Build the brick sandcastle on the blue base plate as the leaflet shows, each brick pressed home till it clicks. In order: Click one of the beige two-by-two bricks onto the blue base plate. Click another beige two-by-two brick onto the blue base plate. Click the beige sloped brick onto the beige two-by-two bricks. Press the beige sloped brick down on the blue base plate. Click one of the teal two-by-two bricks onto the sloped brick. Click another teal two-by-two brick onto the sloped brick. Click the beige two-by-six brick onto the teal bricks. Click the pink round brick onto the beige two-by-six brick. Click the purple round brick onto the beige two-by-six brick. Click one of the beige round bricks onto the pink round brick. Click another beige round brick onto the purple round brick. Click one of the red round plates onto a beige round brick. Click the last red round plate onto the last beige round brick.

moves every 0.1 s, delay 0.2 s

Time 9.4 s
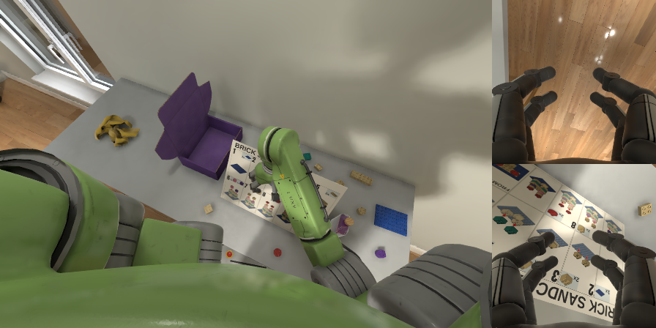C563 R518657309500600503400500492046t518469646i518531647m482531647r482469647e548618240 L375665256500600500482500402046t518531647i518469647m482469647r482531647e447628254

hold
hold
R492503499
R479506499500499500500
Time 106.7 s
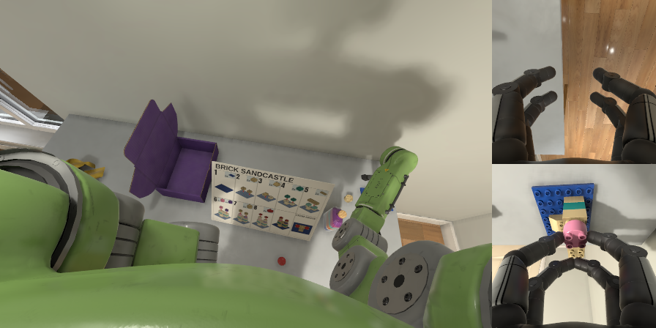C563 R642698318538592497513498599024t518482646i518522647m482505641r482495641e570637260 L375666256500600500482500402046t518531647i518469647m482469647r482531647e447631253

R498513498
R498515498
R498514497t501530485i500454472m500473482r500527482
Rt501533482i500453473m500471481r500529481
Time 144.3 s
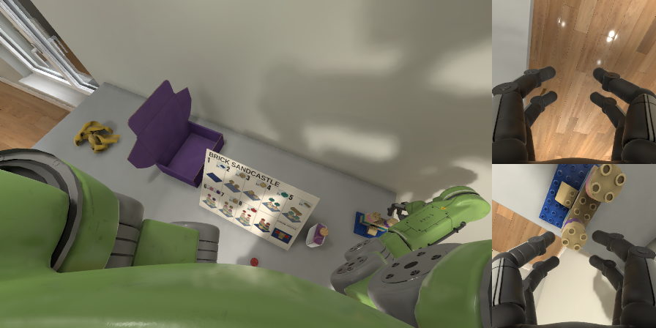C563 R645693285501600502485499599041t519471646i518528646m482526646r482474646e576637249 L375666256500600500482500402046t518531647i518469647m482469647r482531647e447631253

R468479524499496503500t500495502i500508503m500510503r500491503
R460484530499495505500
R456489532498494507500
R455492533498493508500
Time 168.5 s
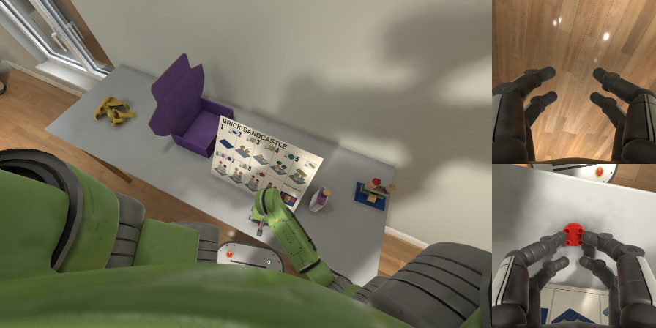C563 R517717293500600500404500527016t519485645i518517646m482513645r482487645e555645227 L375666256500600500482500402046t518531647i518469647m482469647r482531647e447630253

hold
R501490500
R502478500
R507463502
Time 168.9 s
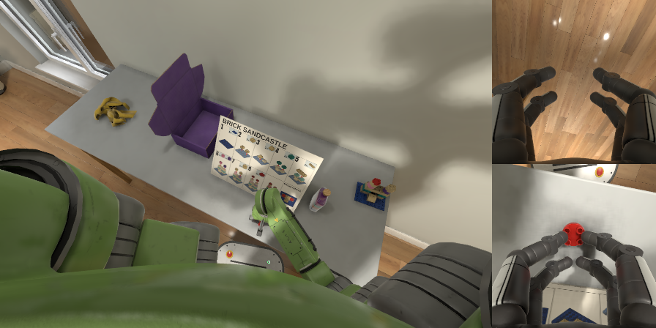C563 R517715293500600500404500527015t519485646i518517646m482510644r482490644e555645227 L375666256500600500482500402046t518531647i518469647m482469647r482531647e447630253

R513453505t500506497i500490496m500498499r500502499
R519450507501501499500t500507497i500488496m500496499r500503499
R524451509t500508497i500487495m500495498r500505498
R529453511502501499500
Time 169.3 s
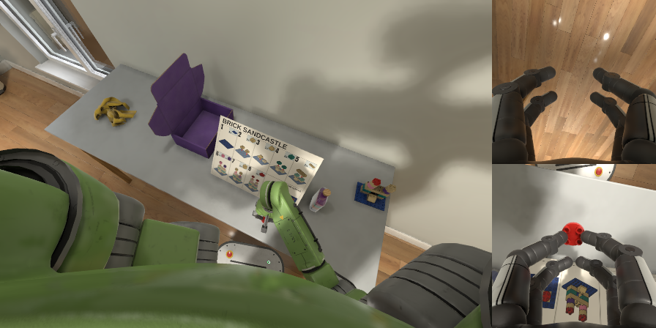C563 R522697295500600501404499527015t519485646i518516646m482508643r482491643e555644225 L375666256500600500482500402046t518531647i518469647m482469647r482531647e447630253

R532456513502501499500t500510496i500485494m500495498r500505498
R535458514502500498500
R536459515502500498500
R538460515502501498500
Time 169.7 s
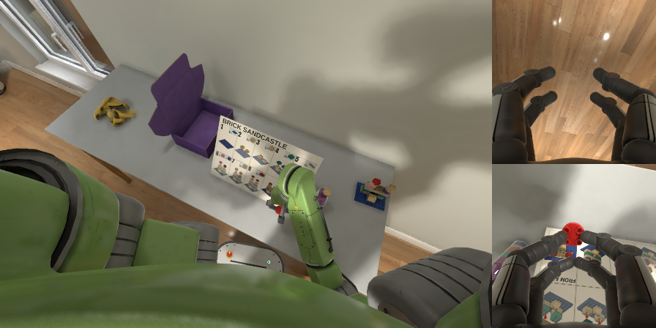C563 R535678300500600505404499528015t519485646i518516646m482506643r482493643e552642227 L375666256500600500482500402046t518531647i518469647m482469647r482531647e447630253

R539461516503501498500
R539462517503501498500
R539463517502502498500
R539463519
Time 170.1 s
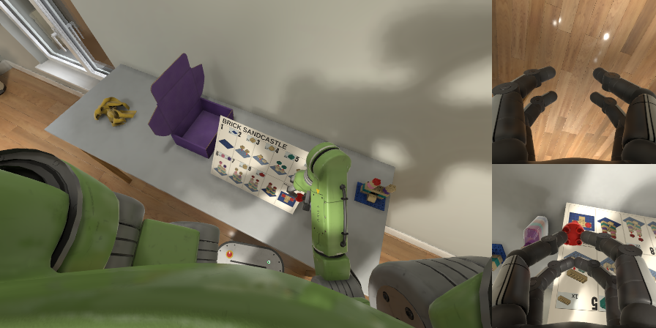C563 R551661307502600509404499529015t519485646i518516646m482506643r482493643e550633233 L375666256500600500482500402046t518531647i518469647m482469647r482531647e447630253

R539465522502501499500
R539469526502501499500
R539474530501502499500
R541482533
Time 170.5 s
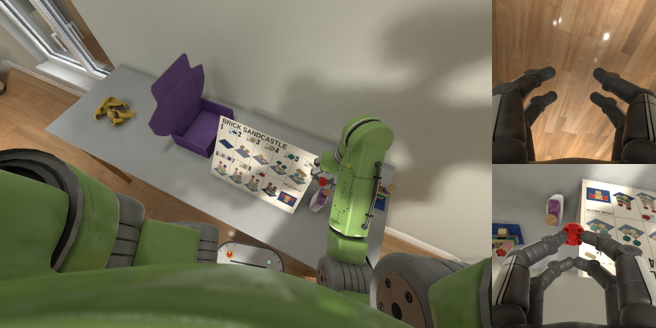C563 R568647316503599510405499531015t519485646i518516646m482506643r482493643e552620243 L375666256500600500482500402046t518531647i518469647m482469647r482531647e447630253

R545492531500502499500
R549502522
R553510512500502500500
R554517504499502500500
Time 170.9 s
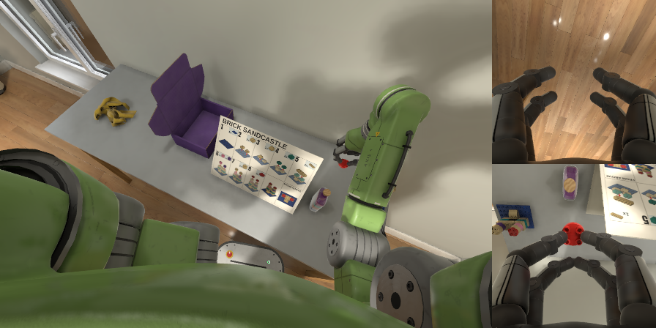C563 R586643328503600509406500534015t519485646i518516646m482506643r482493643e559615258 L375666256500600500482500402046t518531647i518469647m482469647r482531647e447630253

R553521499498501500500
R551523496498501500500
R550525495498501500500
R550526494498501500500
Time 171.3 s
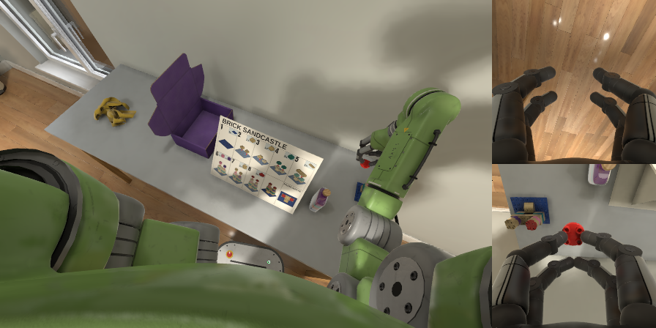C563 R608652329501600506407499535015t519485646i518516646m482506643r482493643e569618265 L375666256500600500482500402046t518531647i518469647m482469647r482531647e447630253

R550527493498501500500
R549528493499501500500
R548529493499501499500
R547531493499501499500
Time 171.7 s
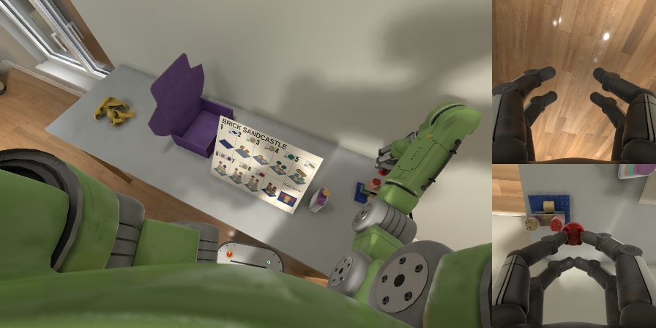C563 R629663326500600502407499537015t519485646i518516646m482506643r482493643e580620269 L375666256500600500482500402046t518531647i518469647m482469647r482531647e447630253

R544533494499501499500
R537535495
R528534496500501499500
R516528497
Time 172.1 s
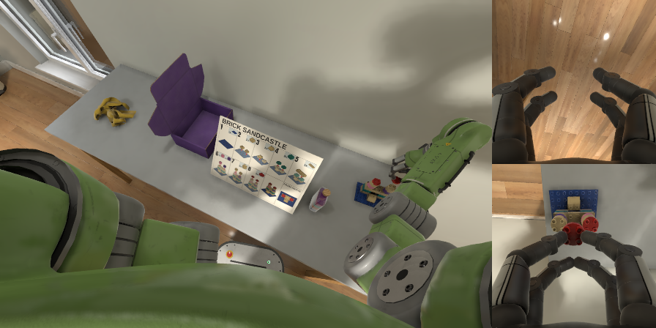C563 R647677324499600499407499538015t519485646i518516646m482506643r482493643e591619272 L375666256500600500482500402046t518531647i518469647m482469647r482531647e447630253

R506520499
R500511500
R499503499
hold
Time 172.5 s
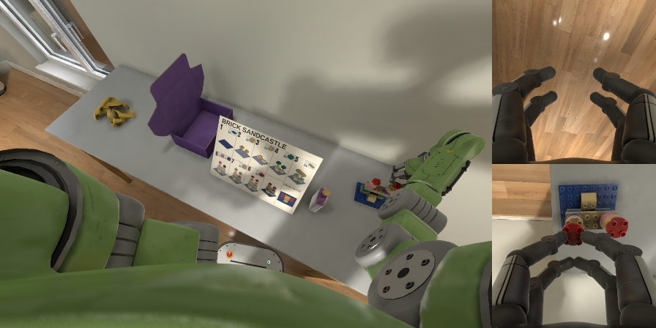C563 R652687323499600499408500539015t519485646i518516646m482506643r482493643e594618273 L375666256500600500482500402046t518531647i518469647m482469647r482531647e447630253

hold
hold
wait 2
R498499499
hold
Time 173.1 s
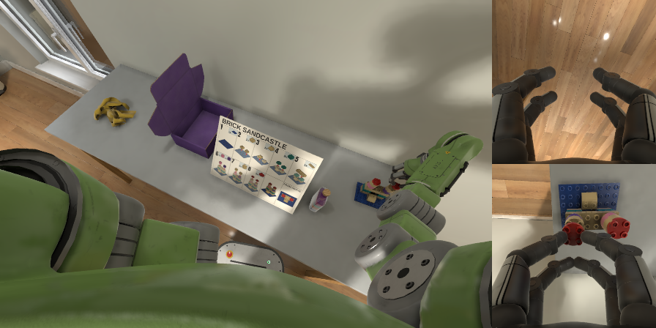C563 R652687323500600500408500539015t519485646i518516646m482506643r482493643e593619273 L375666256500600500482500402046t518531647i518469647m482469647r482531647e447630253

hold
hold
R499502499500496500500
R498504500500494500500
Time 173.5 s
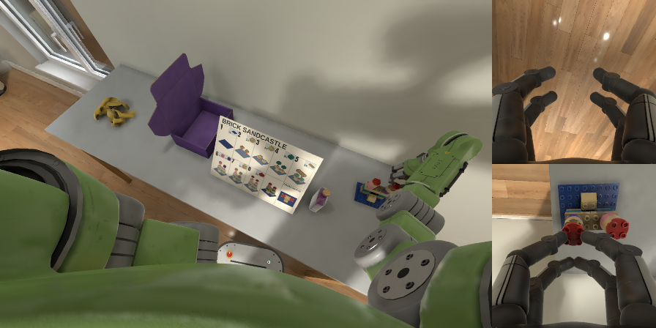C563 R651687323500600500408500539015t519485646i518516646m482506643r482493643e593619273 L375666256500600500482500402046t518531647i518469647m482469647r482531647e447630253

R498505500500496500500
R499505499
R499505499
R499505499
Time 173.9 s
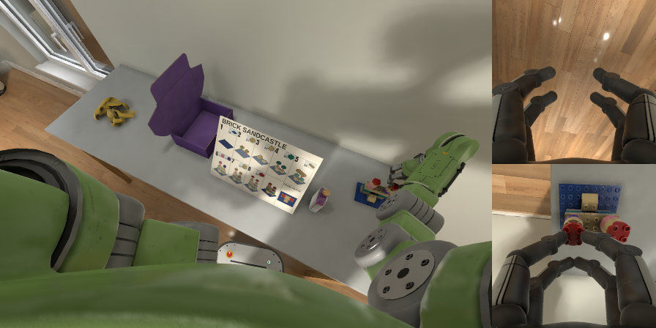C563 R651689323500600499406500533015t519485646i518516646m482506643r482493643e593619273 L375666256500600500482500402046t518531647i518469647m482469647r482531647e447630253

R499507499
R499510499i500484494m500496498r500505498
R498513498
R498515498
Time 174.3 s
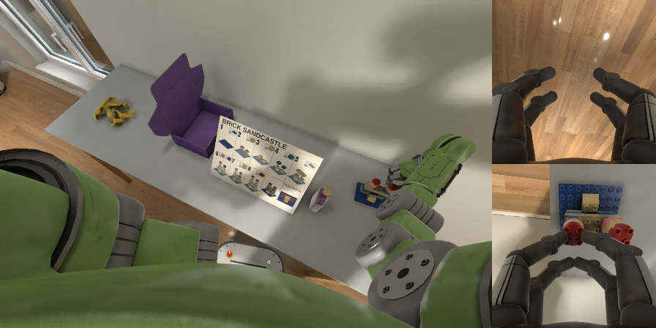C563 R652691324500600499406500533015t519485646i518517646m482506643r482493643e594619274 L375666256500600500482500402046t518531647i518469647m482469647r482531647e447630253

hold
hold
hold
R499506498t500508497i500487495m500498499r500502499
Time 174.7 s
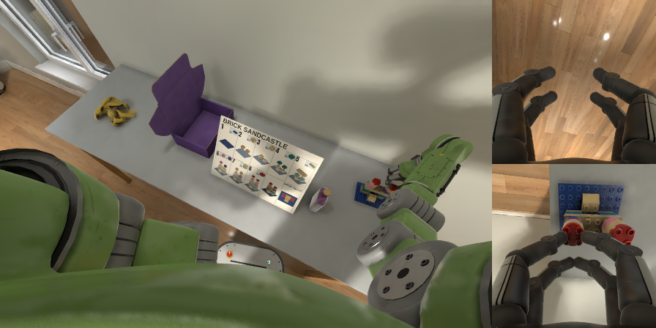C563 R652691324501600499406501533015t519485646i518516646m482506643r482493643e595619275 L376667256500600500482500402046t518531647i518469647m482469647r482531647e448631254

R499499499t500499499i500498498m500509501r500492501
R500497499501500500500t500488500i500510500m500520503r500480503
R500496499t500484501i500515501m500524504r500477504
Rt500485502i500515502
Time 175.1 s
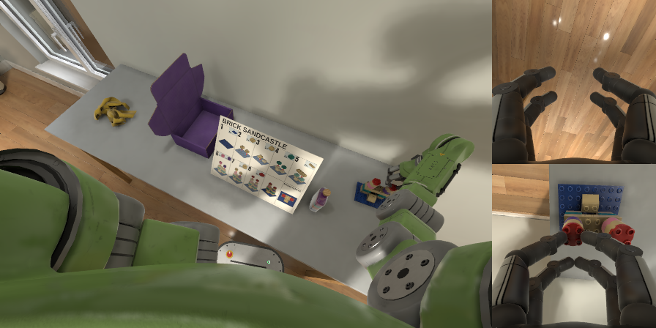C563 R651691323500600499406500533018t519482645i518517645m482513644r482487644e593620273 L375666256500600500482500402046t518531647i518469647m482469647r482531647e446630253

R498496499t500493501i500509501
Ri500503500
R499498500t500501500
hold
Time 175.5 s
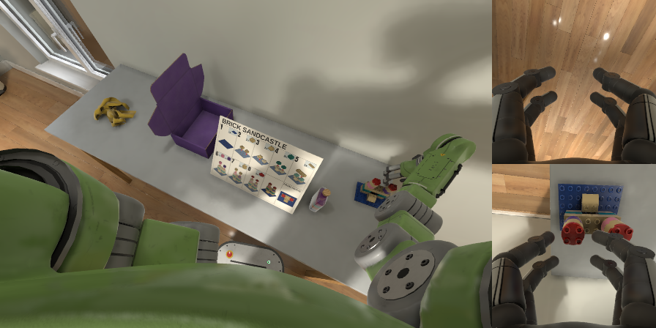C563 R651690323500600500406500533046t519468647i518531647m482531647r482470647e593620273 L375666256500600500482500402046t518531647i518469647m482469647r482531647e447630253

hold
hold
hold
hold
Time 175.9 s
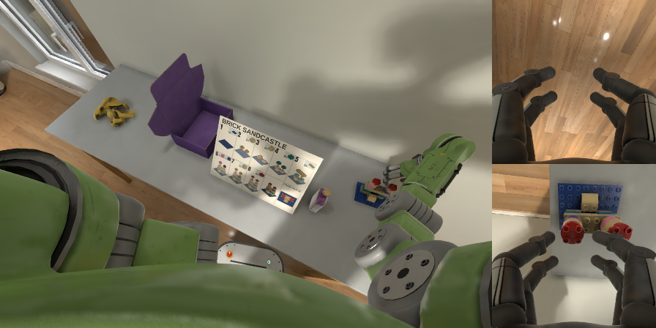C563 R651690323500600500406500533045t519469647i518531647m482531647r482470647e593620273 L375666256500600500482500402046t518531647i518469647m482469647r482531647e447630253

hold
R499491499
R499482498
R494473494
R488469489499501500500
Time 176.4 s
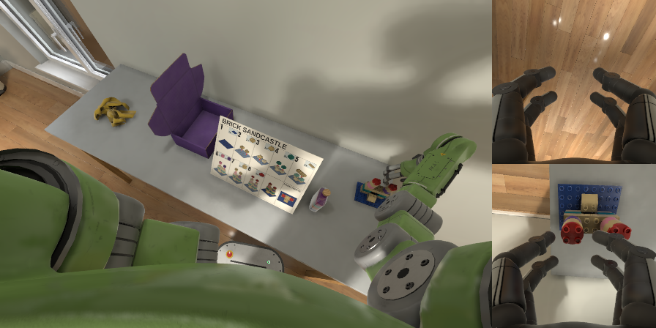C563 R651688323501600500406501533045t519469647i518531647m482531647r482470647e592620272 L375666256500600500482500402046t518531647i518469647m482469647r482531647e447630253

R478471481499502500500
R470475475499502501500
R465480471
R465484470499499501500
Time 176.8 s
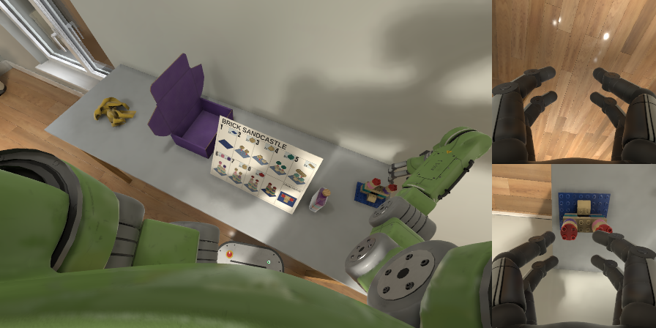C563 R644676317501600500406501535045t519469647i518531647m482531647r482470647e584623266 L375666256500600500482500402046t518531647i518469647m482469647r482531647e447630253

R469488472499498501500
R474490476500498501500
R481493482
R488495488
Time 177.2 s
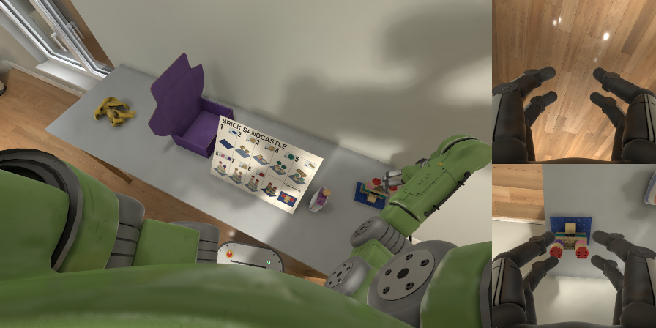C563 R631669306501600500406501534045t519469647i518531647m482531647r482470647e573626256 L375666256500600500482500402046t518531647i518469647m482469647r482531647e447630253

hold
R499500498
hold
hold
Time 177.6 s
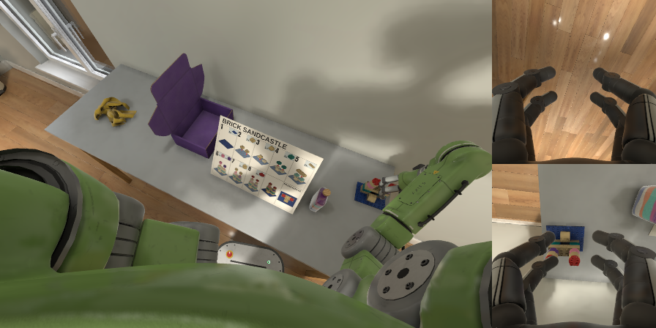C563 R627667302501600500406501533045t519469647i518531647m482531647r482470647e571626254 L375666256500600500482500402046t518531647i518469647m482469647r482531647e447630253

hold
hold
hold
hold
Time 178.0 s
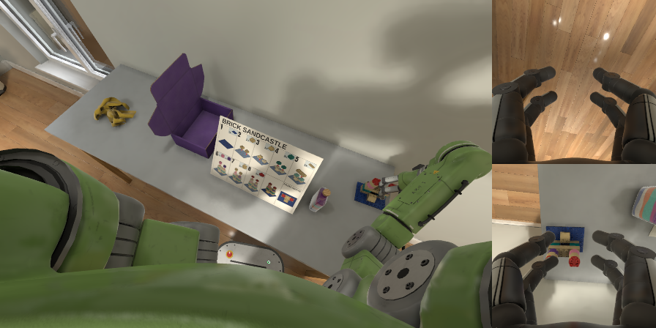C563 R626668302500600500406500533045t519469647i518531647m482531647r482470647e571626253 L375666256500600500482500402046t518531647i518469647m482469647r482531647e447630253

hold
hold
hold
hold
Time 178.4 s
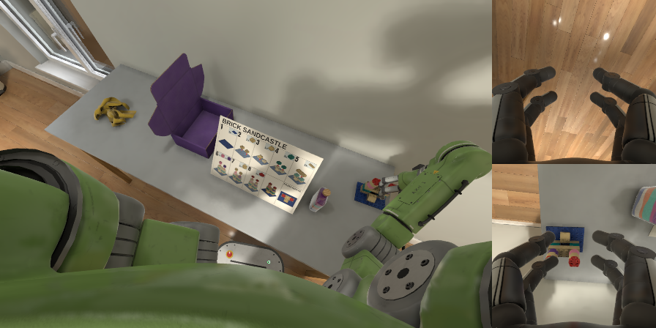C563 R626667302500600500406500533045t519469647i518531647m482531647r482470647e571626254 L375666256500600500482500402046t518531647i518469647m482469647r482531647e447630253

hold
hold
hold
hold
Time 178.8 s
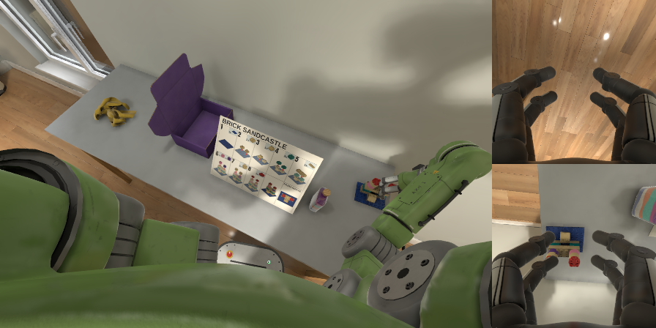C563 R626667302500600500406500533045t519469647i518531647m482531647r482470647e571626253 L375666256500600500482500402046t518531647i518469647m482469647r482531647e447630253

done
